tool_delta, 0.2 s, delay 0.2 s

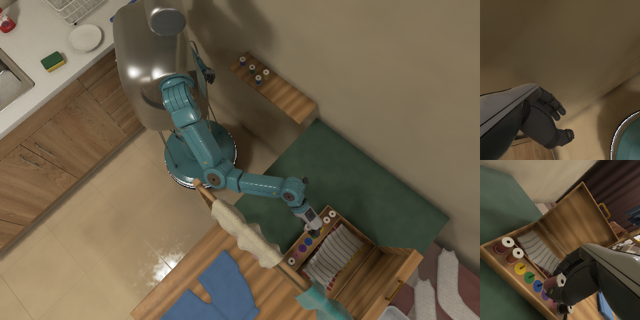R 189 1294 207, -6 98 -18, 71 -8 -70, 19, tips 16 28 125, 22 63 125, 4 62 125. L -285 1714 1134, -20 94 -27, -55 -34 -76, 30, tips 15 -24 124, 21 -69 125, 4 -69 125. Base. Camera 2226, -5 94 35, 100 6 0

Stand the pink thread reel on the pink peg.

R448522527501499506485t499510498i499497500m500494498 L500500500500500500501t500500500 B500500500
